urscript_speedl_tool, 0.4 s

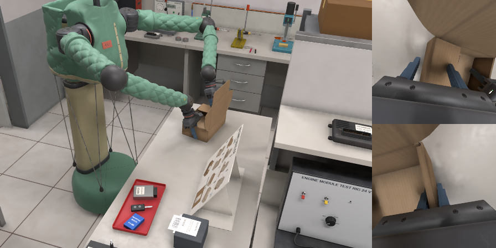R 108 1160 1658, 34 92 -18, -49 1 -87, 18. L 223 1087 1860, 26 88 -40, -48 -24 -84, 68. Base. Camera 1180, 2 55 84, 100 -4 0

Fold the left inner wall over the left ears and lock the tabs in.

speedl(in_tool([0.000, 0.000, 0.000, 0.00, 0.00, 0.00]), a=5) # right
rq_move(214) # right
speedl(in_tool([-0.001, 0.004, 0.003, 0.01, 0.00, 0.00]), a=5) # left
rq_move(98) # left
set_base([0.000, 0.000, 0.002])
